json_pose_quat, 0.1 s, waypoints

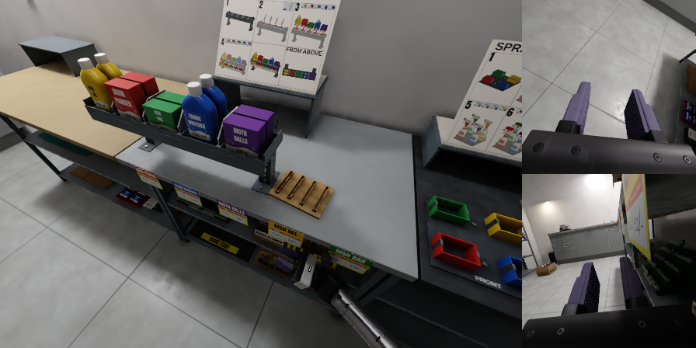R 522 -27 701, 31 89 34, 94 -33 0, 28. L 130 759 803, 5 89 -46, 99 1 13, 44. Base. Head 6 46. Camera 240 9 1349, 69 7 -72, 10 -99 0
{"right": {"position": [0.522, -0.027, 0.701], "rotation": [0.473, -0.468, -0.332, -0.669], "gripper": 0.028}, "left": {"position": [0.130, 0.759, 0.803], "rotation": [0.327, -0.579, -0.629, -0.403], "gripper": 0.044}, "base": [0.000, 0.000, 0.000], "head": [0.100, 0.800]}

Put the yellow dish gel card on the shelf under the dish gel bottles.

{"right": {"position": [0.552, -0.037, 0.701], "rotation": [0.471, -0.472, -0.333, -0.667]}, "left": {"position": [0.130, 0.758, 0.803], "rotation": [0.322, -0.579, -0.630, -0.406]}, "base": [0.000, 0.000, 0.001], "head": [0.094, 0.802]}
